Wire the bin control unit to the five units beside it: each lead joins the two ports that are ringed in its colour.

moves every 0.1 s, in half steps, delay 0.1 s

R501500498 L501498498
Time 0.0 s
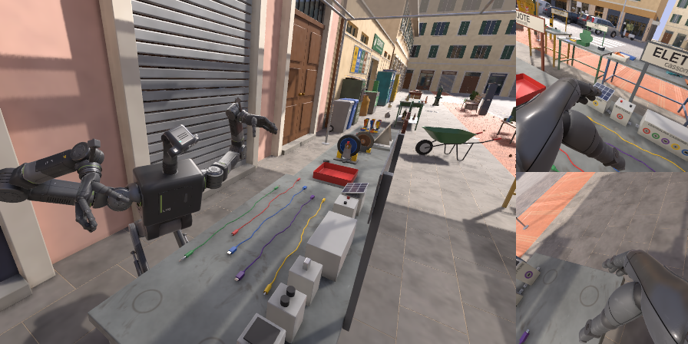C522 R395604412578560482465519408096t515488623i521606624m504606625r487607622l472604602e295603445 L515572561537557426407522471096t515512623i521394624m504394625r487393622l472396602e477620627

R500494500 L500494500
R499482502e494476515 L497484501e500486504
R497466501498500499500e489452526 L497470503498500499500e500470511
R497452503e486432533 L496454505e498454514
R497446503e490424533 L498446504e496444514
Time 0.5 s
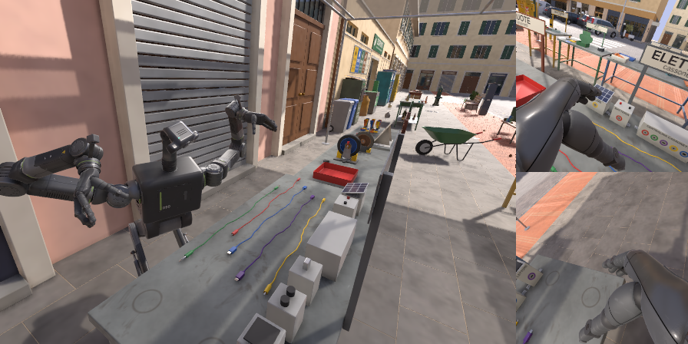C522 R395597412578559481465518408096t515488623i521606624m504606625r487607622l472604602e294595450 L514566562537556426407522471096t515512623i521394624m504394625r487393622l472396602e477614629

R500442500e493422532 L500444500e494438513
R502448496e494426528 L502448496e494444513
R502456494e495434522 L502454494e497450512
R502462496e495440517 L502460494e500456511
R501462498e495442517 L502460496e500456511
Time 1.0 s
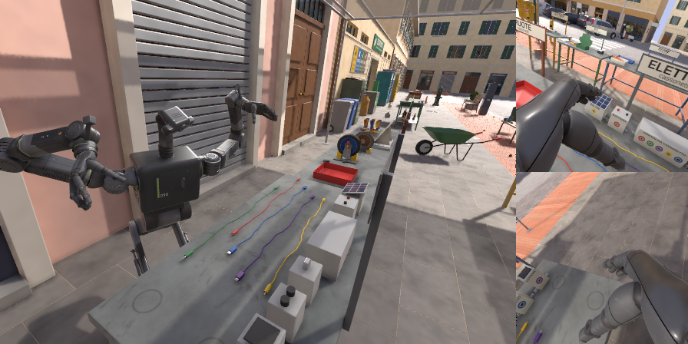C522 R394584413578560482465518408096t515488623i521606624m504606625r487607622l472604602e292576456 L513554562537556426407522471096t515512623i521394624m504394625r487393622l472396602e476600632

R501458498e495440517 L502458496e498454510
R502458496e497438516 L502456496e498452510
R502460494e498440514 L504458495e498452510
R502460494e498440514 L504458495e499452508
R502460494e499440513 L503456493e499452508
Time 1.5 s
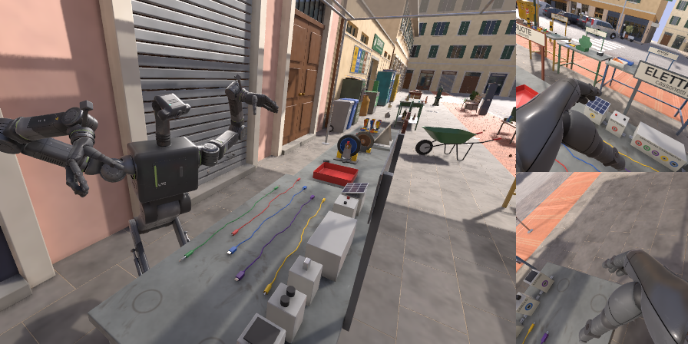C522 R394575412578560482465518408096t515488623i521606624m504606625r487607622l472604602e292564460 L514544562537556426407522471096t515512623i521394624m504394625r487393622l472396602e476590634

R504458495e499440513 L503456493e499450506
R504462495502500501500e500442511 L503460493502500501500e501454507
R502472494e499448508 L504470495e504464506
R502486494e498464506 L504484495e504478506
L502494494
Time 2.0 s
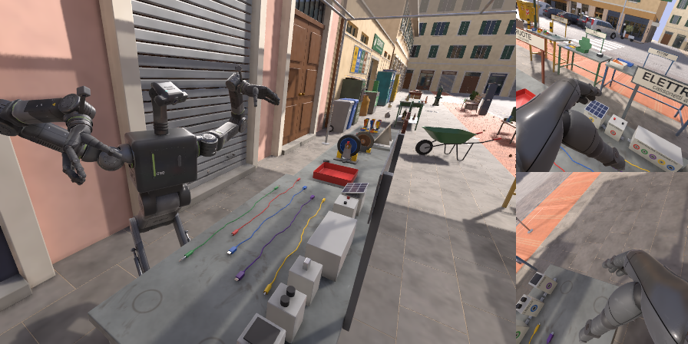C522 R395566412578560482465518408096t515488623i521606624m504606625r487607622l472604602e292547462 L515535561537557426407522471096t515512623i521394624m504394625r487393622l472396602e476577636

hold
hold
hold
hold
L501498498
B502507507
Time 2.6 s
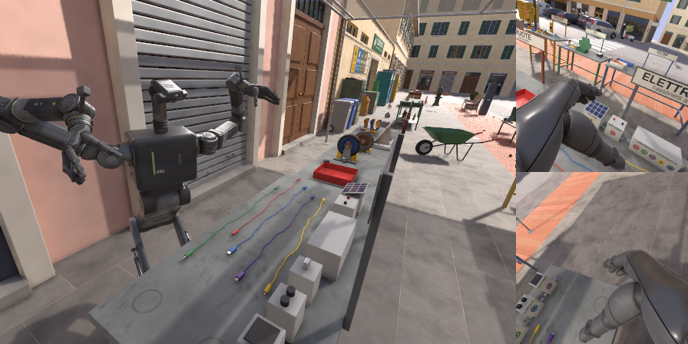C522 R395566412578560482465518408096t515488623i521606624m504606625r487607622l472604602e292547462 L515535561537557426407522471096t515512623i521394624m504394625r487393622l472396602e476577636

B506518518
B511531531
B514542541
B516551549
B517556555
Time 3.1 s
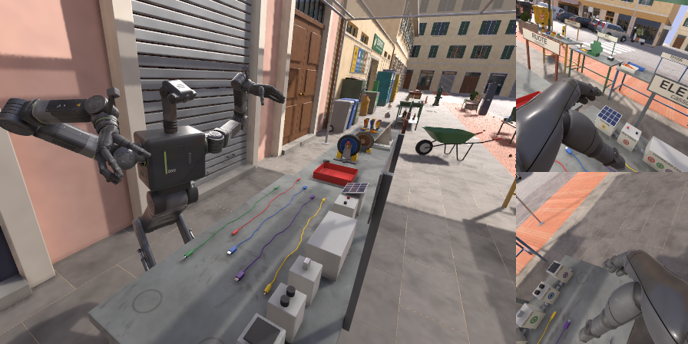C522 R427566418580560492476519405096t515488623i521606624m504606625r487607622l472604602e319546457 L528535581545557431411522460096t515512623i521394624m504394625r487393622l472396602e481577651

B518559558
B518559558
B516553552
B514546546
B512536536
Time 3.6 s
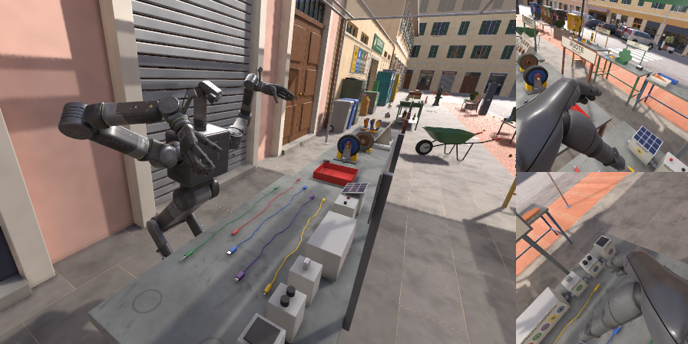C522 R478566440579560507495518402096t515488623i521606624m504606625r487607622l472604602e363547456 L545535620558557441421522443096t515512623i521394624m504394625r487393622l472396602e484577678

B509526526
B504512512
hold
hold
hold
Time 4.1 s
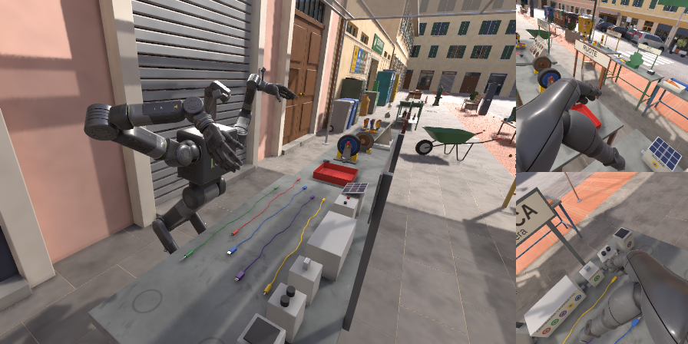C522 R488566446579560511500519402096t515488623i521606624m504606625r487607622l472604602e373548456 L546535628561557444424522440096t515512623i521394624m504394625r487393622l472396602e484576684

hold
hold
hold
hold
hold
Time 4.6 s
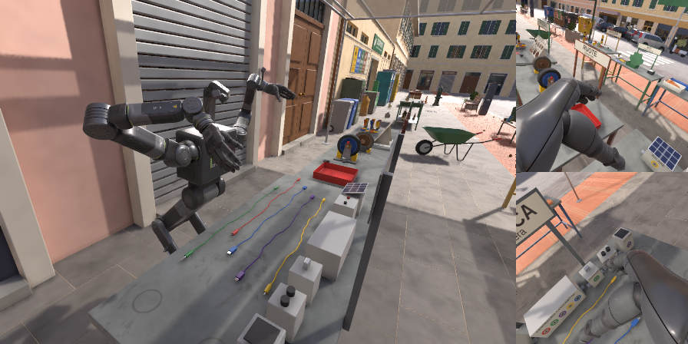C522 R488566446579560511500518402096t515488623i521606624m504606625r487607622l472604602e374547457 L547535628560557444423522440096t515512623i521394624m504394625r487393622l472396602e484577684

hold
hold
hold
Li499500500m500510500r500504501
Li497500500m500534493r500524499l501512505
Li495500500m501555471r501557481l504543504
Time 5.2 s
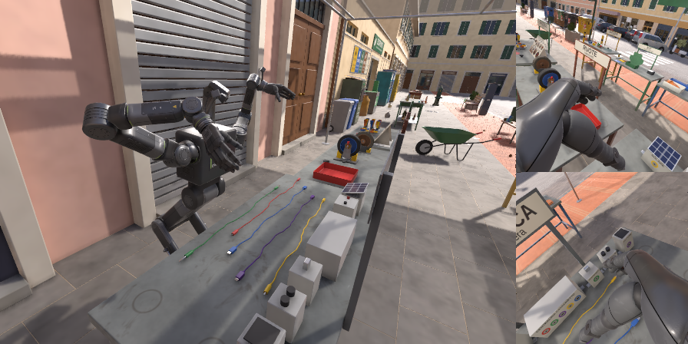C522 R488566446579560511500518402096t515488623i521606624m504606625r487607622l472604602e374547457 L547535628561557444424522439096t515512623i520394624m504401625r488396622l472396602e484577684

Li495500500m502548457r502559455l507562480
Lm502525462r503537450l505549456
Lr501510468l502521458
Lm500502493r501501489l500501477
Lm500501495r500501497l501500495
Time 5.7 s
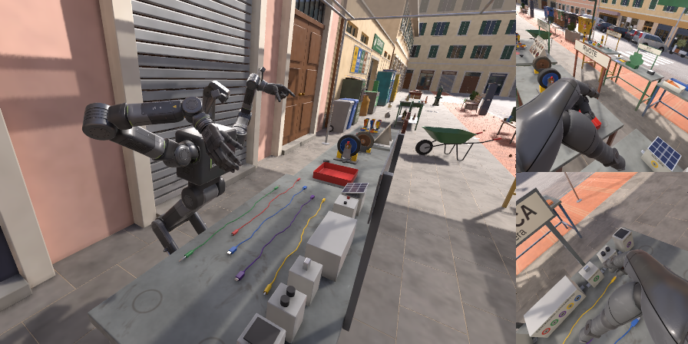C522 R488566446579560511500518402096t515488623i521606624m504606625r487607622l472604602e374547457 L546535628561557444424522439072t515512623i515395624m506456578r490460570l478462565e484577684

Lr500499496l501499497
hold
Ri499500500m500490500r500497501 Lr500500498
Ri497500500m500466493r500476499l501488505 Lr500500499l500500499
Ri495500500m501445471r501442481l505457504
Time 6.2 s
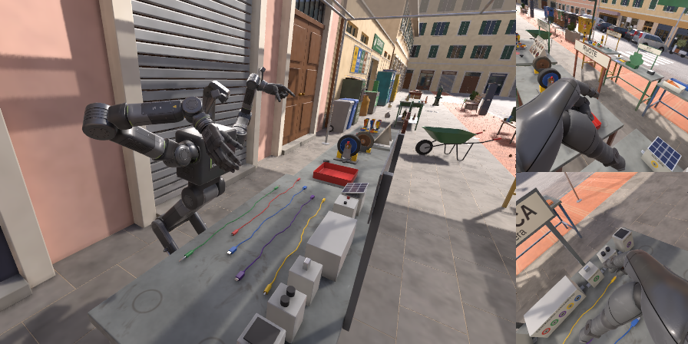C522 R488566446579560511500518402096t515488623i520606624m504599625r487604622l472604602e374547457 L546535628561557444424522439072t515512623i515395624m506457574r490460566l479461560e484577684

Ri495500500m502452457r502441455l507438480
Rm502475462r503464451l505451456
Rm501493481l503479459
Rm500498493
Rm500499495l500502493
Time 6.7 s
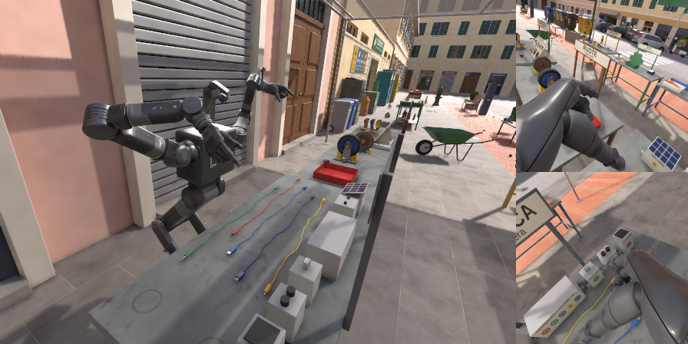C522 R488566446579560511500519402072t515488623i515605624m506544579r490540571l479538566e374547457 L546535628561557444424522439072t515512623i515395624m506457574r490460566l479461560e484577684

Rr500500498
Rr500500498l500501497
Rr500500496
hold
hold
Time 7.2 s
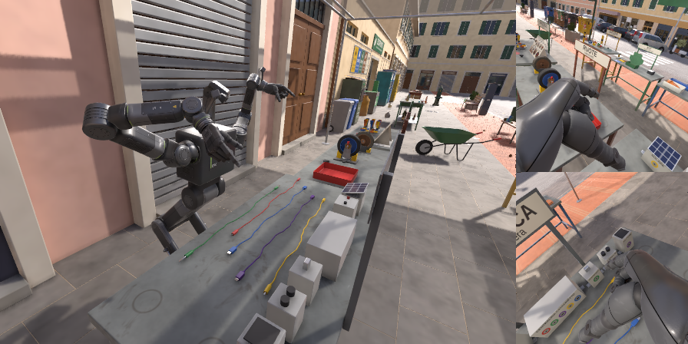C522 R488566446579560511500518402072t515488623i515605624m506543575r490540566l479539560e374547457 L546535628561557444424522440072t515512623i515395624m506457574r490460566l479461560e484577684

hold
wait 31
R509520484490492513500t500501500i500496501 L532516501507502505500t500499500i500504501
R514540471483484525500t500506502i500488502 L562532503512504507500t500494502i500512502
R522552464478478532500t500512501i500483501 L581544500516506509500t500488501i500517501
R522552464478478532500t500515501i500486501 L585548495519506511500t500485501i500514501
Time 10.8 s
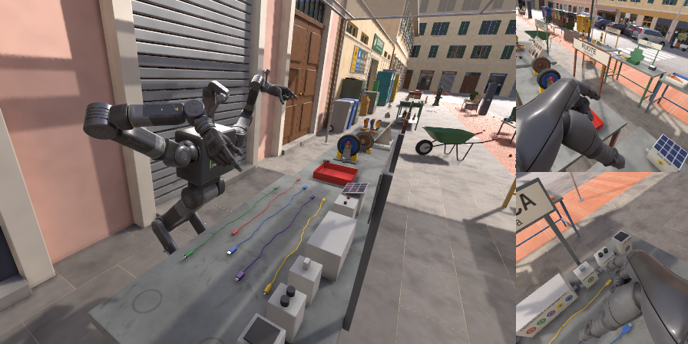C522 R490573442569571512507509401060t515494625i515593626m506543575r490540566l479539560e377545455 L556541629557563447421523443059t515506625i515407626m506457574r490460566l479461560e489579684

R519552465478480532500t500511500i500489500 L598566490528510512500t500489500i500511500
R517550466478480532500t500510500i500488500 L614584484536512513500t500490500i500512500
R519550467478480532500t500511500i500489500 L616596474538514512500t500489500i500511500
R519552467478478532500t500511500i500489500 L606598467538516512500t500489500i500511500
R519552467478478530500t500510500i500495500 L589594464535516511500t500490500i500505500
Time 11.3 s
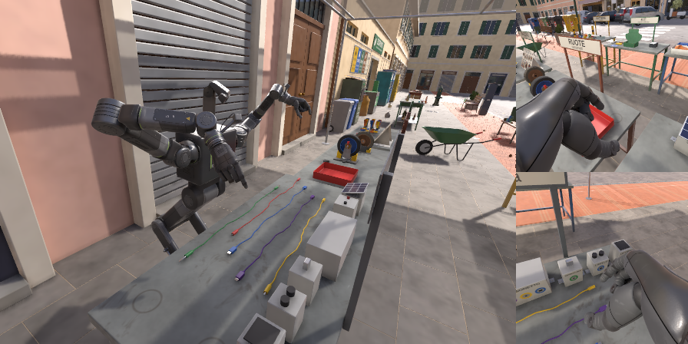C522 R494587433544590506525494403032t515513625i515575626m506543575r490540566l479539560e387541453 L582562625543582462413528460031t515487625i515425626m506457574r490460566l479461560e502580681

R519552467478480530500t500509500i500496500 L578590461533516510500t500491500i500504500
R519552467476480531500t500499499i500496499 L576604450537520510500t500501499i500504499
R519554467476480531500t500505499i501490498m500500498r500501498l500500498 L578620435542524509500t500495499i501510498m500500498r500500499l500500499
R519554467478480532500t500504500i500499500m500501500r500501500l500500499e555494489 L569620430540524508500t500496500i500501500m500499500r500500501l501500500
R521554467478478532500t500506500i500497500m500501500r500501500e553508477 L553608427537524510500t500494500i500503500r500499500
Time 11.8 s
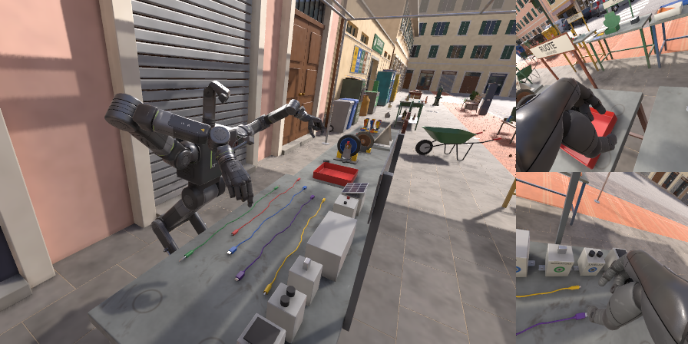C522 R497601425518598493545485412019t515521624i516567625m506543573r490540565l478539559e400537451 L601591613530594485405528487019t515479624i516434625m506457573r490460566l479461559e519586674

R518554469478478530500t500500501i499504501m500500501r500500501l500500501e553518473 L541602415538526508500t500500501i499496501r500500501
R516554468478480530500t499500500e551522472 L531602398541530507500t499500500m500500501
R516556468478480530500e554522475 L517594383544530504500
R520556469478478532500t500501500e557528474 L507580372545532502500t500499500
R523554471478478532500e556536472 L492560366546532500500e576550385
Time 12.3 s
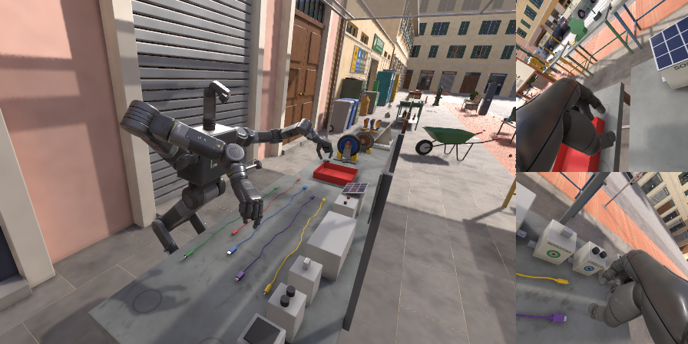C522 R501615416493596475565485426019t515523624i515570626m506543574r490540566l478539560e414542444 L608616588525596514405521521019t515477624i515430626m506456575r490460566l479461560e542604653

R523554471478478530500e556542472 L478546364546530498500e566534378
R525552472477480529500e557544474 L458530364548528499500
R528552475477480529500e557542479 L441522370548524499500
R528548480479480528500e560538487 L436510401548514499500
R529542482480480526500e558534492 L439500435549506497500e525480396
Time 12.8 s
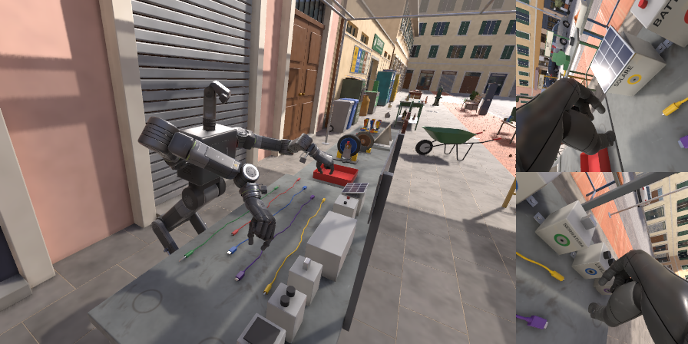C522 R508629408475585454581492442019t515523625i515570626m506543574r490540566l478539560e429553438 L598624557531583546412506547019t515477625i515430626m506456575r490460566l479461560e555610620

R531544483481482524500e561534496 L466520463538500497500e515474435
R535550485481484524500e564538499 L504560476519500497500e503498467
R533558484486488518500e555550493 L528592481e496528485
R530562487e543554492 L532600486e492540492
R518560488 L523590488
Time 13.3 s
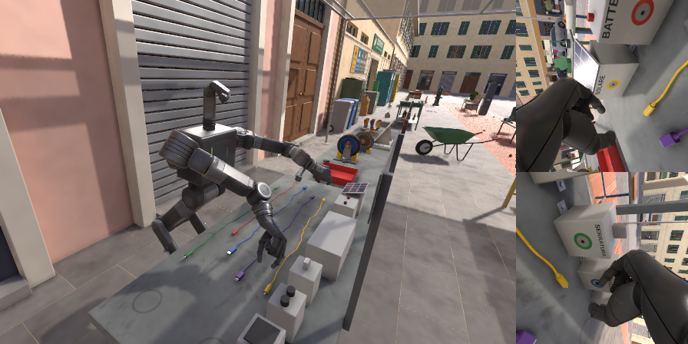C522 R516642403467573440588501452019t515523625i515570626m506543574r490540566l478539560e444564437 L598639550532573560412499548019t515477625i515430626m506456575r490460566l479461560e556611611

R509554493 L512578492
R503536497 L503552497
R500516500 L499524502
hold
R497498501
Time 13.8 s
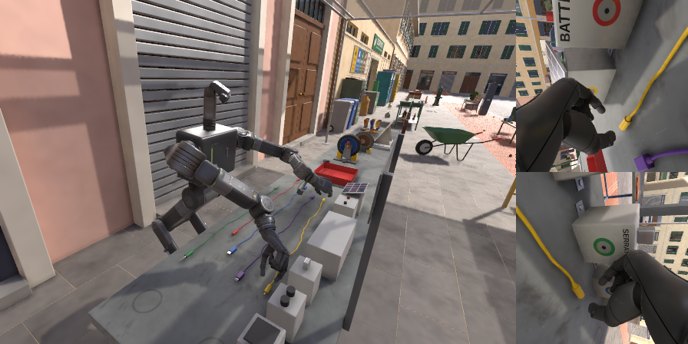C522 R518650402467573440588500452019t515523625i515570626m506543574r490540566l478539560e447569437 L600651549533573560412500548019t515477625i515430626m506456575r490460566l479461560e555616610

hold
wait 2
R497494501 L497496501
hold
hold
L499496502
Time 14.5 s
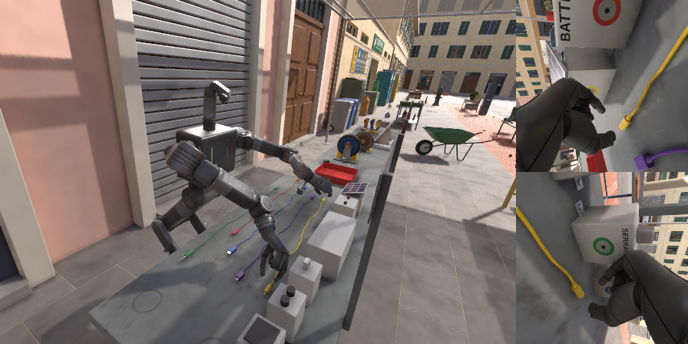C522 R518650402467573440588500452019t515523625i515570626m506543574r490540566l478539560e447568437 L600650549533573560412500548019t515477625i515430626m506456575r490460566l479461560e555616610

hold
hold
R472466514
R444438524
R421428522
R408442512
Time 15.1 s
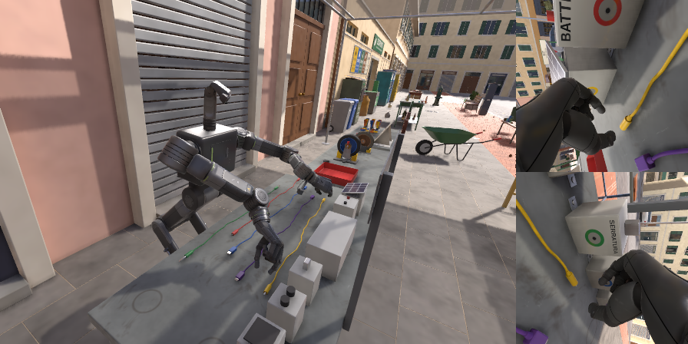C522 R511643405468573440588499452019t515523625i515570626m506543574r490540566l478539560e441564436 L600650549533573560412500548019t515477625i515430626m506456575r490460566l479461560e555616610

R401452503
R398458500
R397462497499500502500
R397464497
R397462497e365550505
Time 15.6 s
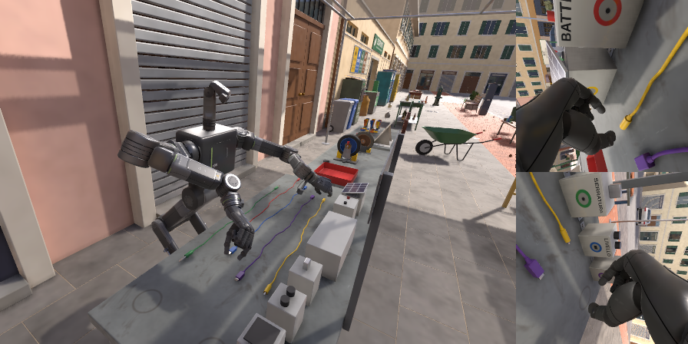C522 R483631405468573440588499453019t515523625i515570626m506543574r490540566l478539560e406562434 L600650549533573560412500548019t515477625i515430626m506456575r490460566l479461560e555616610

R399462498e364576511
R405466498e374612515
R416468499
R437476499
R467488501
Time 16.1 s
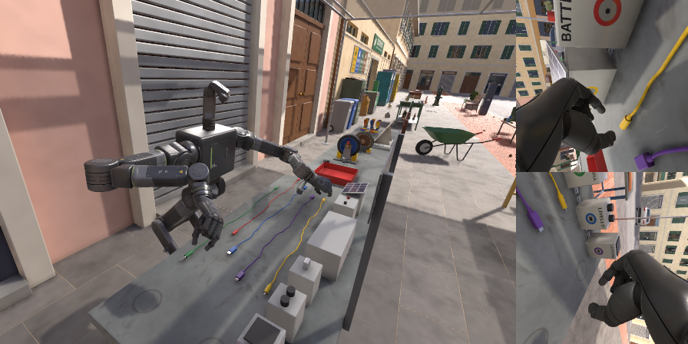C522 R461623404469574440588499453019t515523625i515570626m506543574r490540566l478539560e377592438 L599650549533573560412500548019t515477625i515430626m506456575r490460566l479461560e555616610

hold
hold
hold
hold
hold
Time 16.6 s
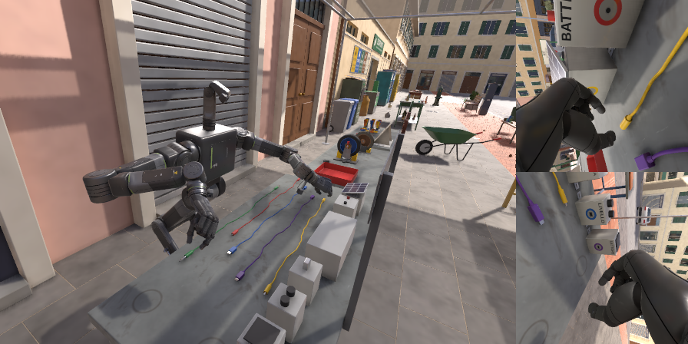C522 R460623404467573440588500452019t515523625i515570626m506543574r490540566l478539560e377595438 L600650549533573560412500548019t515477625i515430626m506456575r490460566l479461560e555616610

R498500499503502499500
R498504499
R496506498503504499500
R496510498503506497500e497514501
R496514498505506498500e502520501
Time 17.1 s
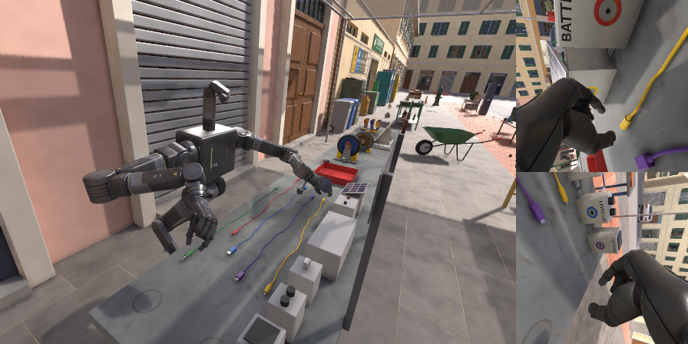C522 R459624404467575443587500450019t515523625i515570626m506543574r490540566l478539560e377596438 L600650549533573560412500548019t515477625i515430626m506456575r490460566l479461560e555616610

R496518498506506496500e504522502
R501520498506508496500e507524499
R504526502508508497500e510532498
R510522502508506497500e515528496
R515526506508506497500e518530495
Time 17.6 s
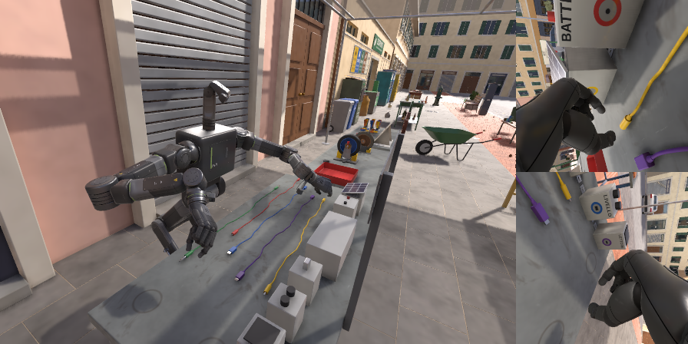C522 R460630403466579449584501445019t515523625i515570626m506543574r490540566l478539560e378602438 L600650549533573560412500548019t515477625i515430626m506456575r490460566l479461560e555616610

R520526509509504495500e524534495
R530524511509504495500e530528491
R534524512508502497500e537526490
R541520516507500499500e540522487
R546518520505498498500e547520487
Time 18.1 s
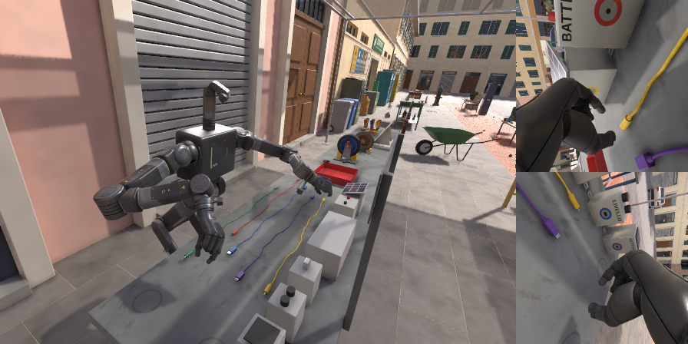C522 R467638406467584457582503443019t515523625i515570626m506543574r490540566l478539560e387611436 L600650549533573560412500548019t515477625i515430626m506456575r490460566l479461560e555616610

R551510522503496499500e549514486
R553506523e552508485
R556500522500494500500e555500484
R554496521497492501500e552496485
R553490523495492502500e554490486
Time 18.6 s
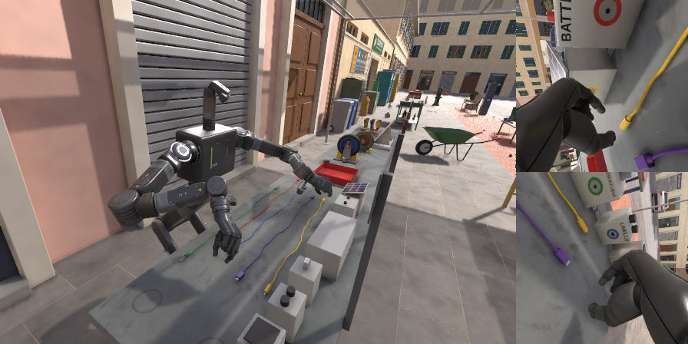C522 R482640411468584456584504446019t515523625i515570626m506543574r490540566l478539560e400612432 L600650549533573560412500548019t515477625i515430626m506456575r490460566l479461560e555616610

R550486521492494503500e554482486
R547482518492494503500e551478487
R541480516490494502500e548476490
R536478513490494502500e543474492
R530476511489496504500e540474493
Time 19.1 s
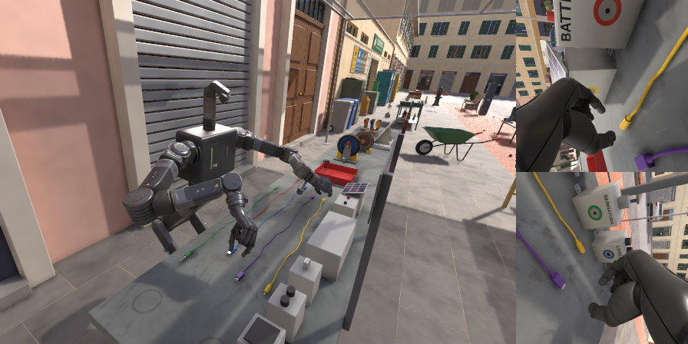C522 R493636414468579448587502451019t515523625i515570626m506543574r490540566l478539560e413607429 L600650549533573560412500548019t515477625i515430626m506456575r490460566l479461560e555616610

R525476508489496504500e535474495
R521478507490498502500e528478497
R517482505491498501500e520480498
R512486503493498501500e516484498
R507488503e513486499
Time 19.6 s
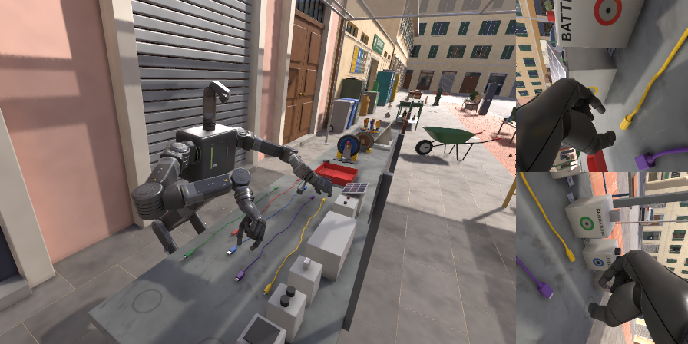C522 R499631415468574441588500452019t515523625i515570626m506543574r490540566l478539560e419601428 L600650549533573560412500548019t515477625i515430626m506456575r490460566l479461560e555616610

R504492502497500501500
hold
hold
hold
R523516488
R547536472
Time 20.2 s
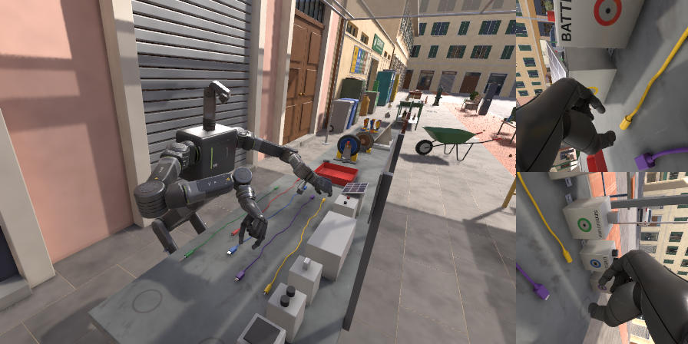C522 R499630415467573440588500452019t515523625i515570626m506543574r490540566l478539560e421601428 L600650549533573560412500548019t515477625i515430626m506456575r490460566l479461560e555616610

R561550465
R559550464
R552552470
R543548475499498497500
R535546480
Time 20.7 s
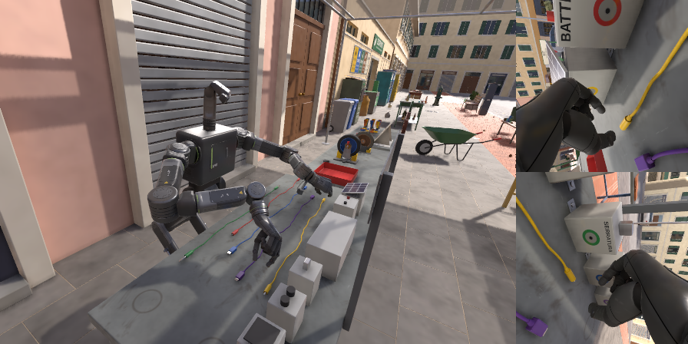C522 R514643406467573441588501452019t515523625i515570626m506543574r490540566l478539560e432607430 L600650549533573560412500548019t515477625i515430626m506456575r490460566l479461560e555616610

R526538485
R514524493
R503508499498500499500
R497498501
hold
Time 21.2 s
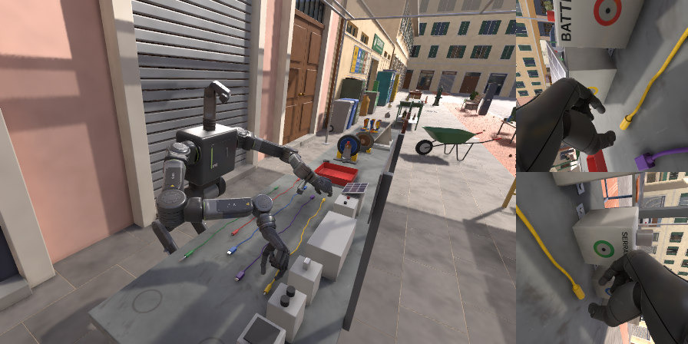C522 R518650404468573440588500452019t515523625i515570626m506543574r490540566l478539560e434610431 L600650549533573560412500548019t515477625i515430626m506456575r490460566l479461560e555616610

hold
R499518493e500500500 L500520511
R497538486 L503538519
R497544486 L502546520
R497538492 L503538514
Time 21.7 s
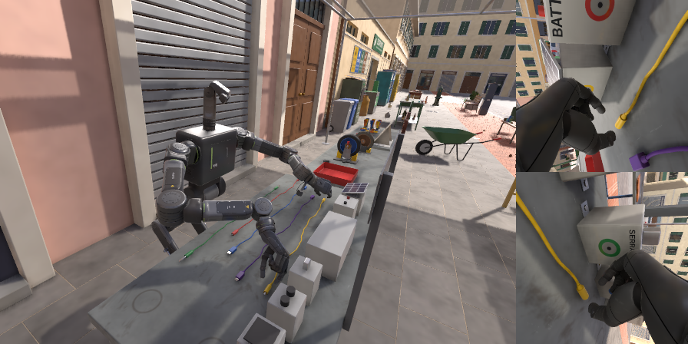C522 R518655401467573440588500452019t515523625i515570626m506543574r490540566l478539560e434611432 L600655551533573560412500548019t515477625i515430626m506456575r490460566l479461560e554619613

R495528496 L501528509
R496520498 L500520504
R498508499
L499502502
hold
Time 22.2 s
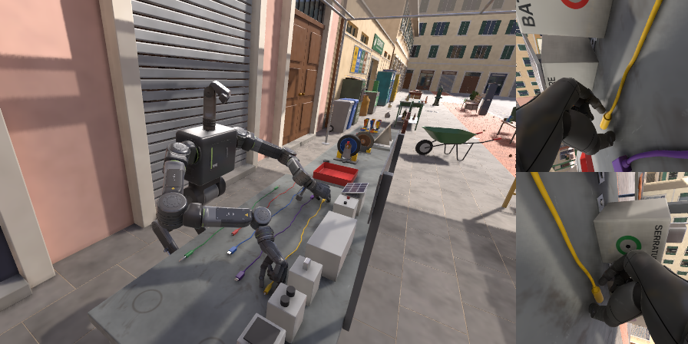C522 R518661400468573440588500452019t514523625i515570625m506543574r490540566l478539560e434613432 L601661552533573560412500548019t514477625i515430625m506456575r490460566l479461560e553621614

Rt501499500i500501500 Lt501501500i500499500
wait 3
R499502502t501505500i500495500 L499500502t501495500i500505500
hold
Rt501506500i500494500 Lt501494500i500506500
Rt501506500i501493500 Lt501495500i501506500
Rt501505500i501493500 Lt501495500i501507500
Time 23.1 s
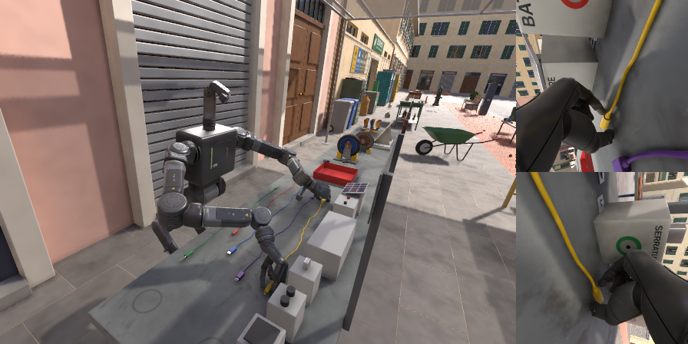C522 R518661400468573440588499452013t514527625i515567626m506543574r490540566l478539560e434613432 L601661552533573560412500548013t514472625i515433626m506456574r490460566l479461560e553621614

Rt501505500i501492500 Lt501495500i501507500
Rt501505500i501491499 Lt500495500i501508500
R496502500t501505500i502490499 Lt500495500i501509499
Rt500505500i501490499 Lt500495500i501510499
Rt501502499i501495498 Lt500497500
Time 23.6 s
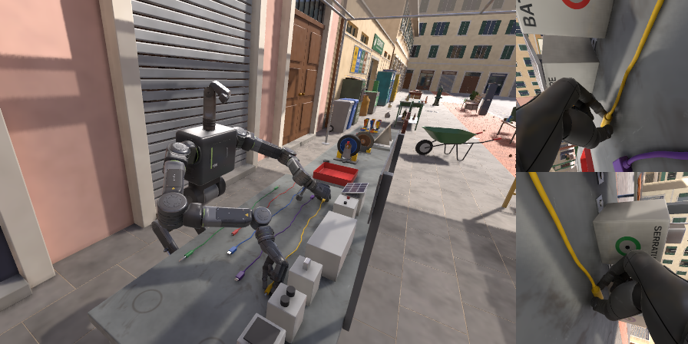C522 R518661400468573439588499453003t515534625i515560627m506543574r490540566l478539560e434613432 L601661552533573560412500548003t515466625i515439627m506456574r490460566l479461560e553621614

Rt501509497i502489496m500500499r500500499l501500499 Lt501493497i502512496m500500499r500500499l500500499
Rt502515494i503483493m500500497r500500497l501500497 Lt502486495i503518493m500500497r500500497l500500498
Rt502519493i504479492 Lt502480492i504522490l500500497
Rm500500497r500500497l501500497 Lm500500497r500500497
Rm500500497r500500497l500500498 Li504521492m500500497r500500497l501500497
